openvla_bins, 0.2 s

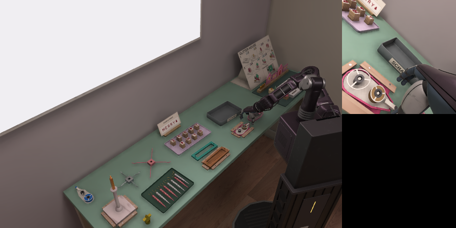R 460 38 1744, 5 78 62, -67 -43 60, 66, tips 13 0 104, 20 78 105, 5 79 106, -8 34 55, -18 33 50. Base. Camera 1173, -5 -79 -62

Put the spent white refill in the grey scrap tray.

120 141 124 128 124 125 210 128 128 128 128 128 128 128 128 128 128 128 128 128 128 128 128 128 128
